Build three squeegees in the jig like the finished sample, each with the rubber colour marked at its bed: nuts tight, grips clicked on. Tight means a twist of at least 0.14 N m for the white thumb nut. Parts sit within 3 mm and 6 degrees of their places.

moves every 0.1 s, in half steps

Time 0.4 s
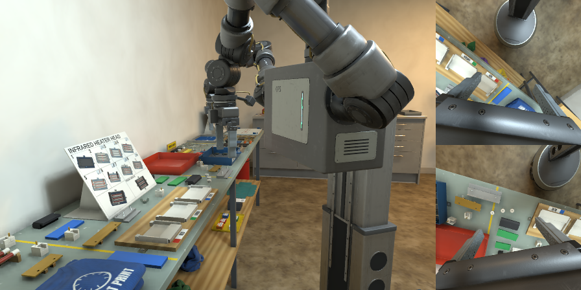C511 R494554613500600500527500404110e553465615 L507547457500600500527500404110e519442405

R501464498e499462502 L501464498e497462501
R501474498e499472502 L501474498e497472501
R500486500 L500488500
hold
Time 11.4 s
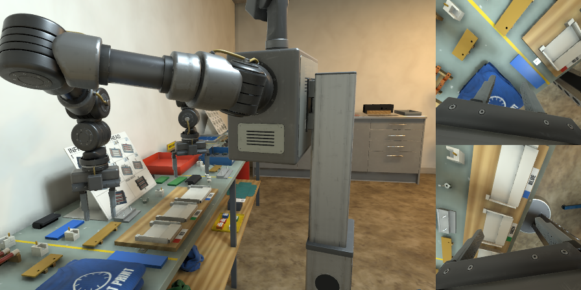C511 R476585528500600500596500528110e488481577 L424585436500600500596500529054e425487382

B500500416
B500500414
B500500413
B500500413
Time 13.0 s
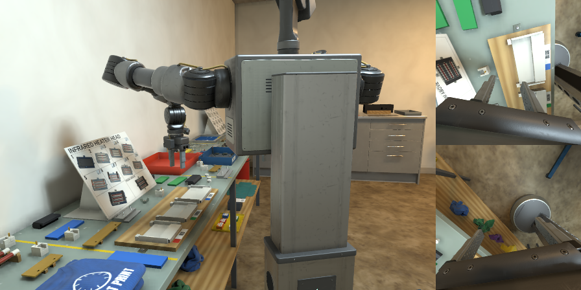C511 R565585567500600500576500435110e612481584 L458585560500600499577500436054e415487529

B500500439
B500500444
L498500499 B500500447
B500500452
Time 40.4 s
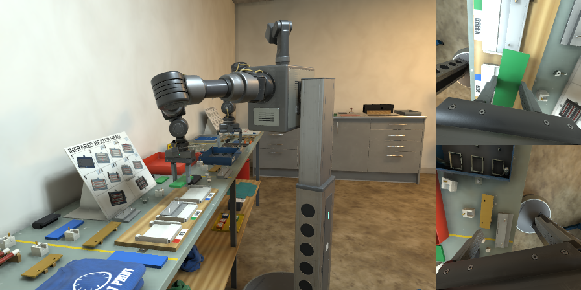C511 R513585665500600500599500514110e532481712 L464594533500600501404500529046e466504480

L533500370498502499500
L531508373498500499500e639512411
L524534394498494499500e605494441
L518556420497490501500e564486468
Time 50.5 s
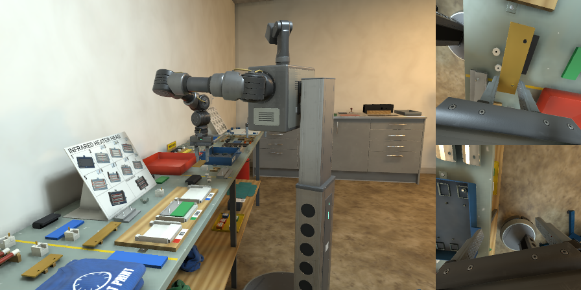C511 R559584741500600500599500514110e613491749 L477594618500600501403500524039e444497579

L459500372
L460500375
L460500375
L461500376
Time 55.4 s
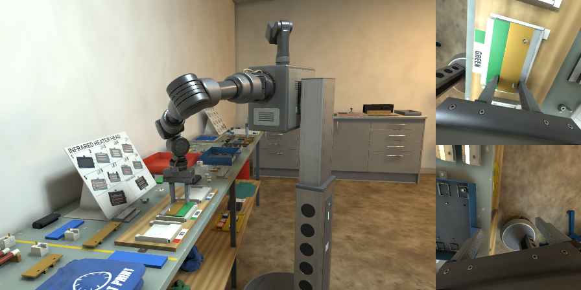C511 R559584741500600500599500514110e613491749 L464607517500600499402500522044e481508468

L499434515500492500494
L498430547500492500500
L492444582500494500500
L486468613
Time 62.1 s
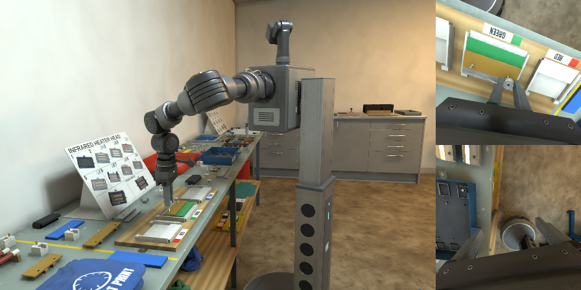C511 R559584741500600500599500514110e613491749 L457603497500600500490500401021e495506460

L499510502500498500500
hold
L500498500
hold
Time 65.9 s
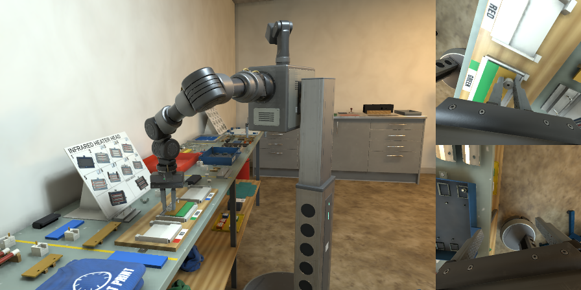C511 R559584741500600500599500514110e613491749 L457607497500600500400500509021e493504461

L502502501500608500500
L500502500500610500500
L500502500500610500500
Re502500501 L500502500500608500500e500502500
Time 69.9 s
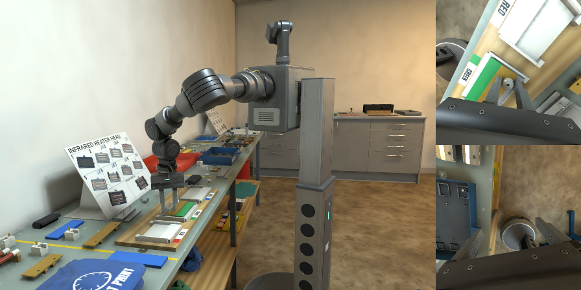C511 R559584741500600500599500514110e613491749 L457607497500600500404500473029e493505461

L502500501500390500500
L500500500500392500500e502506501
L500500500500392500500
L500500500500390500500
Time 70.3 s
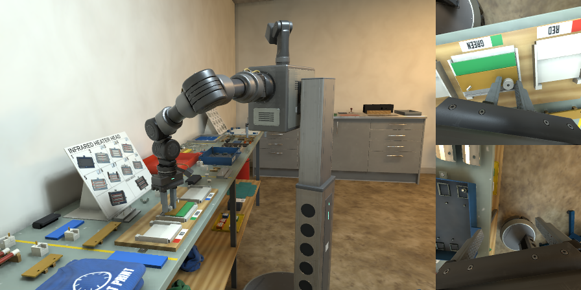C511 R559584741500600500599500514110e613491749 L457607497500600500451500413029e493505461

L500500500500390500500
L500500500500396500486e503504499
L500498500500426500500
L500498500500460500500
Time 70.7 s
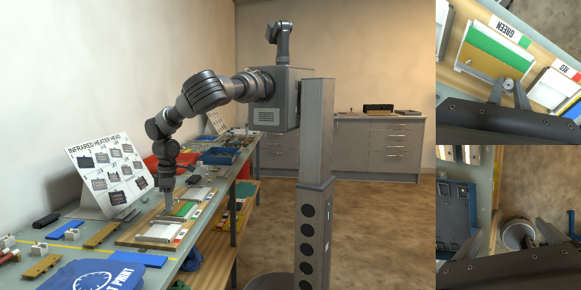C511 R559584741500600500599500514110e613491749 L457607497500600500511500401021e494506461

L500500500500486500500
hold
L500500500500500500493
L500500500500500500504
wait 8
L501500498
hold
hold
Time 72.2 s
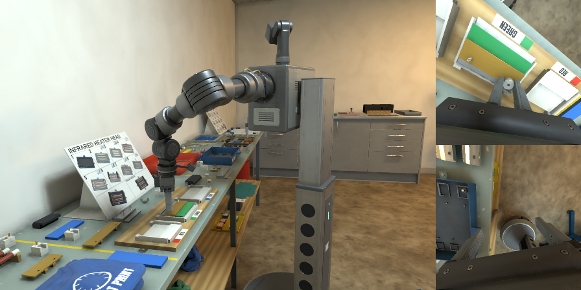C511 R559584741500600500599500514110e613491749 L457607497500600500514500401021e494506461

L502500501500522500500
L502500501500550500500
L502500501501580498500
L501500498501600498500e502500501
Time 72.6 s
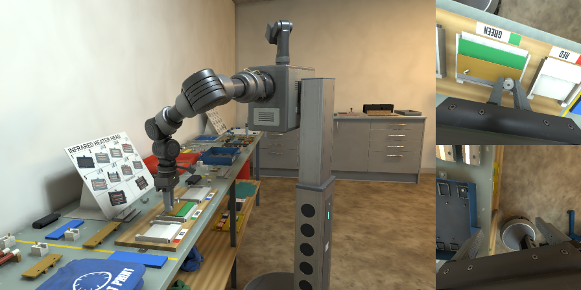C511 R559584741500600500599500514110e613491749 L457607497500600500473500404021e493505461

L501500498500612500500
L501500498500616500500
L502500501500616500500e502500501
L502500501500616500500
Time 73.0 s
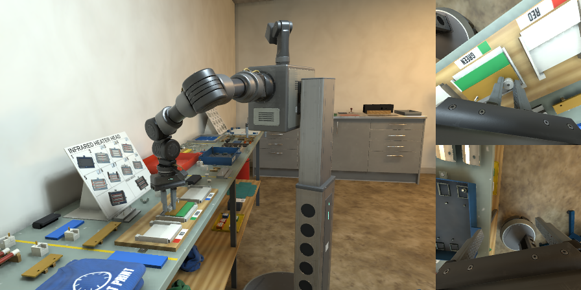C511 R559584741500600500599500514110e613491749 L457607497499600500412500453021e494505461

L502500501500616500500
L500500500500616500500
L500500500500616500500e499498502
L500500500498614499500
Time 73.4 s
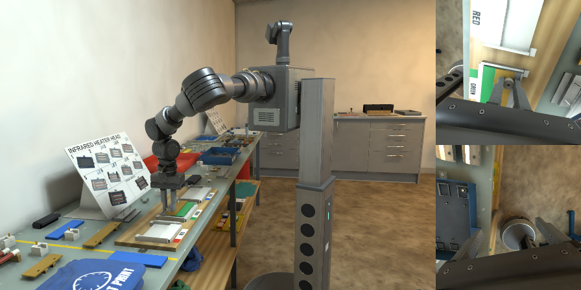C511 R559585741500600500599500514110e613491749 L457607497500600500406500533021e493504461

L500500500500614500500
Re502500501 L500500500500616500500e500500500
Re500492500 L501500498500616500500
L501500498500616500500
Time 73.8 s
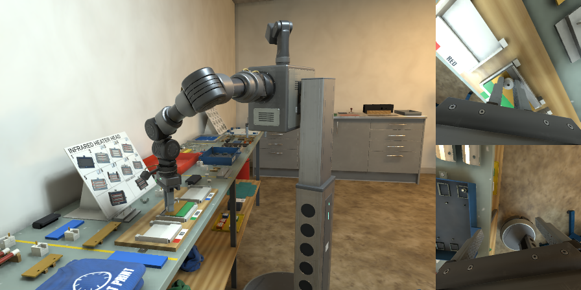C511 R559584741500600500599500514110e613491749 L457607497500600501460499592021e493504461

L501500498500614500500
L500500500498614499500
L500500500498616499500
Re502500501 L500500500500616500500e500502500
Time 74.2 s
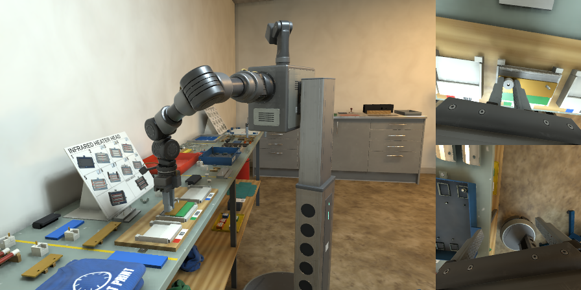C511 R559584741500600500599500514110e613490749 L457607497500600500539500592021e492503462

L502500501500614500500
L502500501500616500500
L502500501500616500500
L500500500500616500500
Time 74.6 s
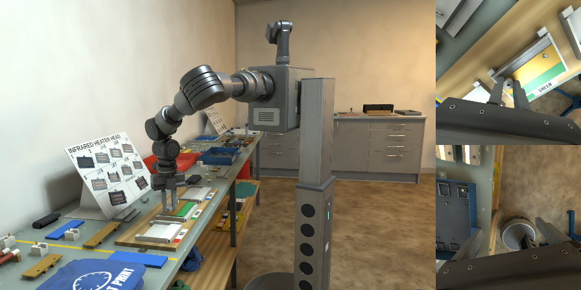C511 R559584741500600500599500514110e613490749 L457607497500600500594500534021e492503462

L500498500500616500500e499500497
L500498500500612500500
L500498500500596500500
L500500500500570500515
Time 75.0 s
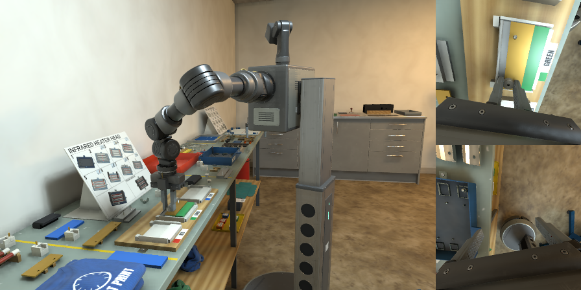C511 R559584741500600500599500514110e613490749 L457607497500600500593500463021e492502462

L500500500500522500508
L500498500500470500500e503506495
L500498500500426500500
L500500500500402500500
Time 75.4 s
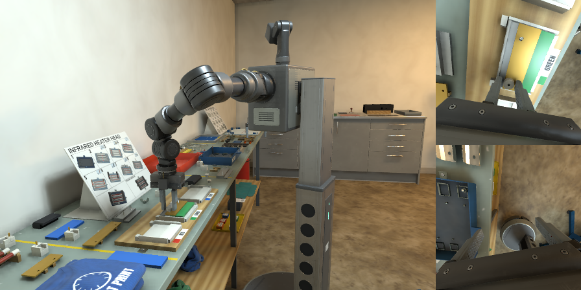C511 R559584741500600500599500514110e613490749 L457607497500600500599500489029e492503462

L503500499500392500500
L502500501500390500500
L500500500500390500500e501504498
L500500500500390500500
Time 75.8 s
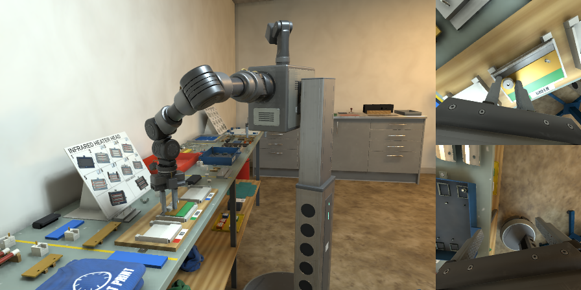C511 R559585741500600500599500514110e613491749 L457607497500600500578500562029e492503462

L500498500500390500500
L501500498500390500500e501502498
L500500500500390500500
L500500500500390500500
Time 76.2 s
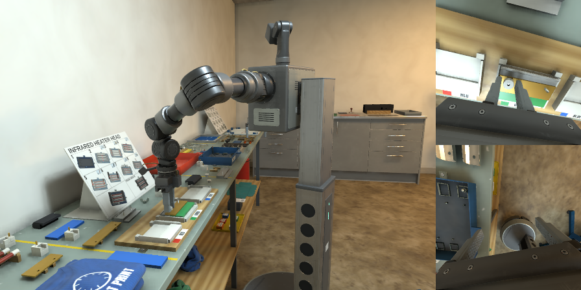C511 R559584741500600500599500514110e613491749 L457607497500600500511500599029e492503461

L500498500500392500500e503506499
L500500500498392499500
L500500500500390500500
L500500500500390500500
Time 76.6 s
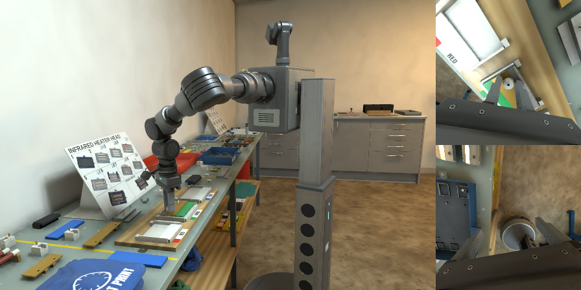C511 R559584741500600500599500514110e614491749 L457607497500600501439500579029e493504461

Re499500502 L500500500500390500500e504506497
L500500500500388500500
L499498502499388502500
L503500499498390499500
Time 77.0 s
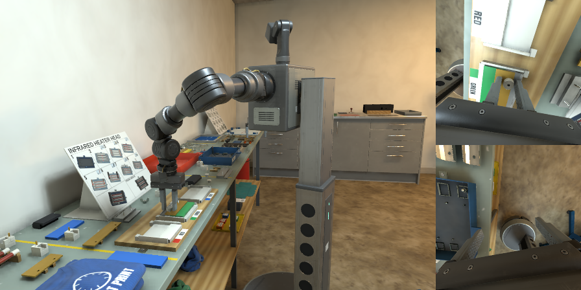C511 R559584741500600500599500514110e613491749 L457607497500600500401500512029e493504461

L500498500500390500500e503504499
L500500500500390500500
L500500500500392500500
L500500500500390500500e503504499
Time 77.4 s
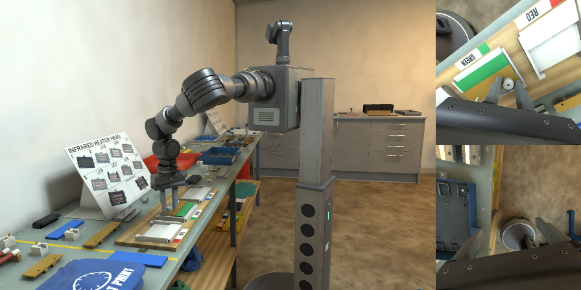C511 R559584741500600500599500514110e613491749 L457607497500600500421500439029e493505461

L500500500500390500500
L500500500500390500500
L500500500500390500500
L500498500500396500486e505506498
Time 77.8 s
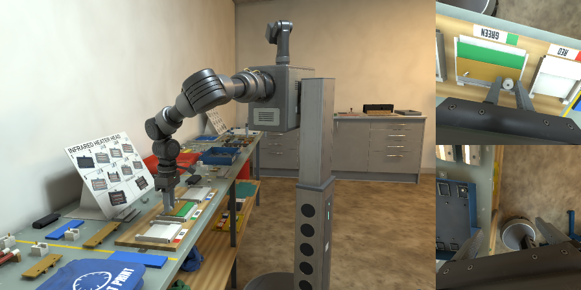C511 R559584741500600500599500514110e614491749 L457607497500600500487500401029e493505461

L500498500500426500500
L500500500500460500500
L502502501500484500500
hold
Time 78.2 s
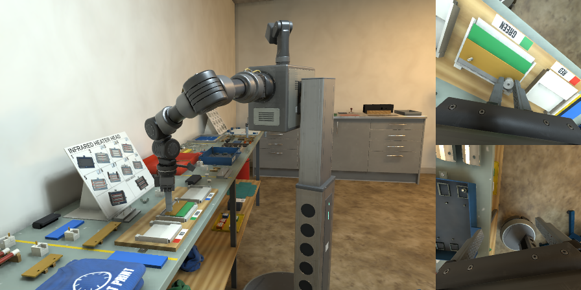C511 R559584741500600500599500514110e614491749 L457607497500600500515500401020e494506461

hold
L500500500500502500494
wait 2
L500500500500524500500
L500500500500550500500
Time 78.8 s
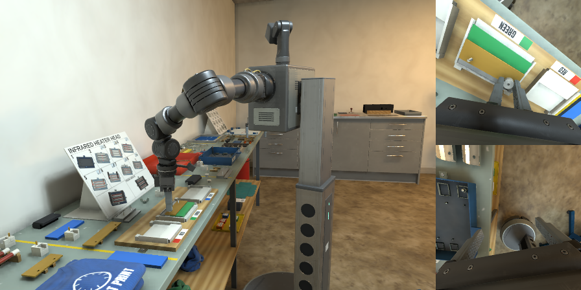C511 R559584741500600500599500514110e613491749 L457607497500600500509500400020e494506461

L500502500500580500500
L500502500500602500500
L500502500500612500500e502502501
Re498494499 L500502500500614500500
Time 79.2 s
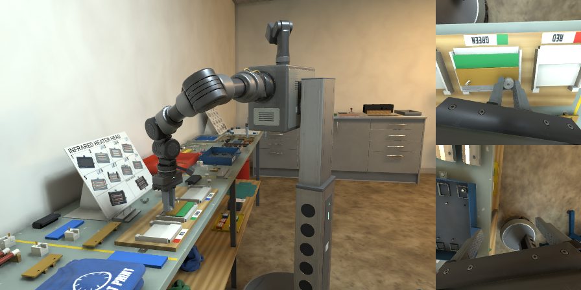C511 R559584741500600500599500514110e614491749 L457607497500600500445500416020e494505461

L500502500500614500500
L500502500500614500500
L500502500501616498500
Re502500501 L500502500500616500500e500502500
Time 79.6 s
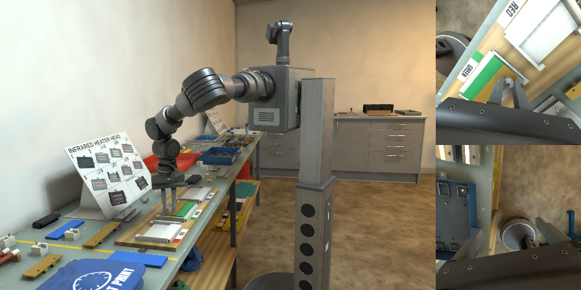C511 R559584741500600500599500514110e613490749 L457607497500600500402500483020e493504461

L500502500500616500500
L500502500500616500500
L500502500500614500500
L500502500500614500500e502498501
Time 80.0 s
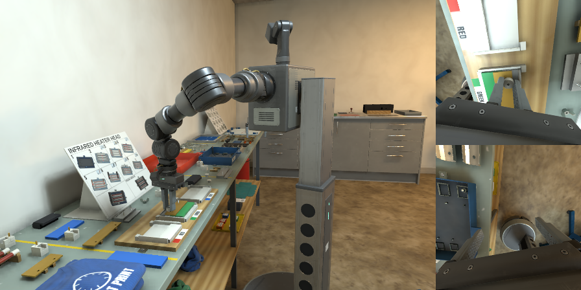C511 R559584741500600500599500514110e613490749 L457607497500600500420500560020e493504461

L500502500500616500500
L500502500500614500500
L500502500500616500500
Re502500501 L500502500500614500500e500502500
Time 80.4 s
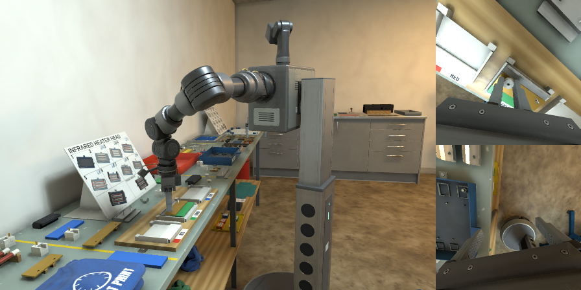C511 R559584741500600500599500514110e613491749 L457607497500600500490500599020e492503461

L500502500500614500500
L500502500500616500500
L500502500500614500500
L500502500500616500500e498498499
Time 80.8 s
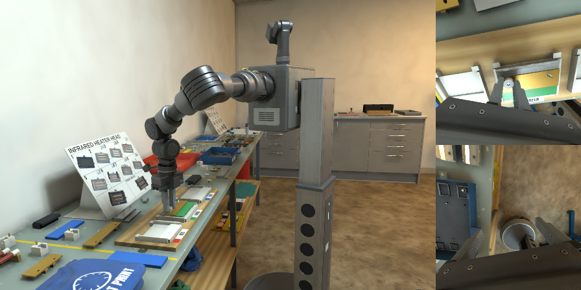C511 R559584741500600500599500514110e613491749 L457607497500600500566500575020e492503461

L500502500500614500500
L500502500500614500500
L500502500500616500500e498500499
L500502500500612500500
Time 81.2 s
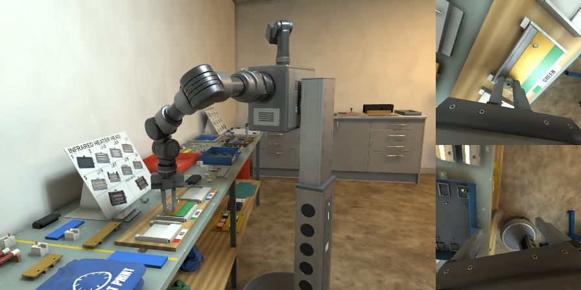C511 R559584741500600500599500514110e613491749 L457607497500600500600500503020e492503462

L500502500500596500500
L500502500500572500514
L500502500500520500509
L500502500500468500500
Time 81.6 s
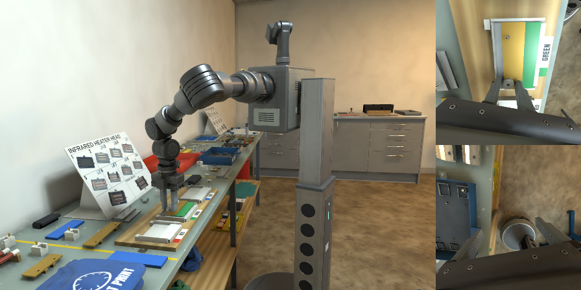C511 R559584741500600500599500514110e613491749 L457607497500600500590500457034e492502462

Re502500501 L500500500500426500500e503506499
L500500500500402500500
L500500500500392500500
L503500499500392500500
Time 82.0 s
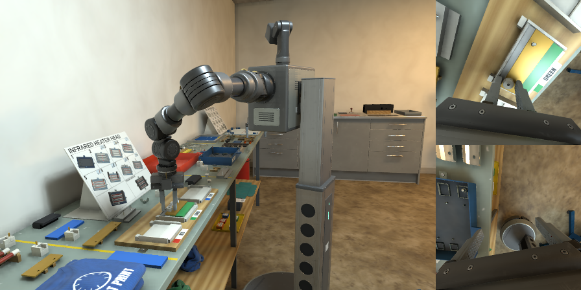C511 R559584741500600500599500514110e613491749 L457607497500600500598500518029e492503462

L500498500500392500500e502504496
L500500500500390500500
L500500500500390500500
L501500498498392499500
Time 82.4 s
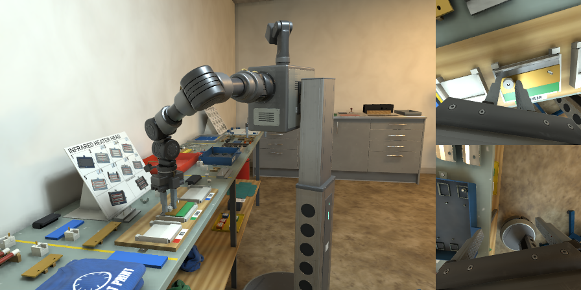C511 R559584741500600500599500514110e613491749 L457607497500600500557500582029e492503461

L500500500500392500500e501504498
L500500500500392500500
L500500500500390500500
Re502500501 L500500500498390499500e503506499
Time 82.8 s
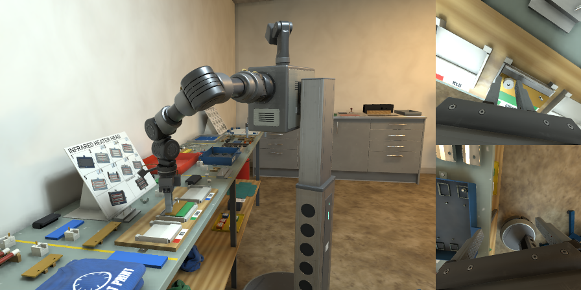C511 R559584741500600500599500514110e614491749 L457607497500600501483500599029e492503461

L500500500498390499500
L499498502499390502500
L502500501500390500500
L500500500500392500500
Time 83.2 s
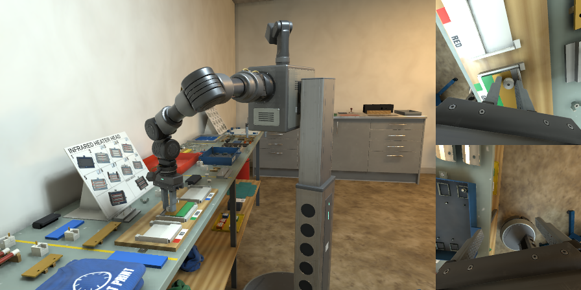C511 R559584741500600500599500514110e614491749 L457607497500600500418500557029e493504461

L500500500500392500500e504504500
L500500500500390500500
L500500500500390500500
L500500500500390500500e504506500
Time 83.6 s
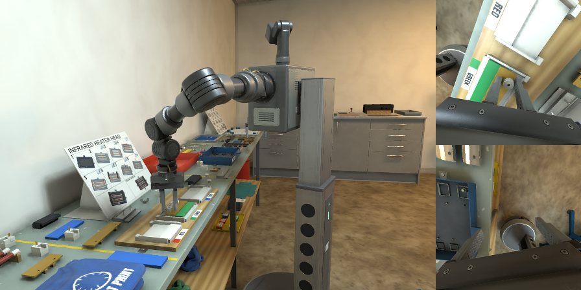C511 R559584741500600500599500514110e614491749 L457607497500600500401500483029e493504461

L500500500500392500500
L500500500500390500500
L500500500500390500500
L499500502500390500500
